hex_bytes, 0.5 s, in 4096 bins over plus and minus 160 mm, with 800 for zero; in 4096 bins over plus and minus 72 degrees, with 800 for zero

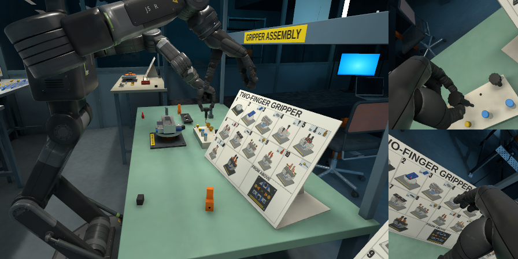R 89 100 605, 0 100 0, 98 0 20, 96, tips 15 -12 123, 21 106 124, 4 106 125, -13 107 122, -28 104 102. L 53 268 976, 1 100 0, -97 1 -25, 10, tips 15 -30 124, 15 -66 125, 6 -45 63, -10 -43 56, -22 -42 51. Base. Camera 429, 0 35 94, 100 0 0

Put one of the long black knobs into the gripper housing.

8027FB7FD800800800000800800800800800800800800800800800800800800800669D7B66380480975EFFF800800800800800800800800800800800800800800800800800800
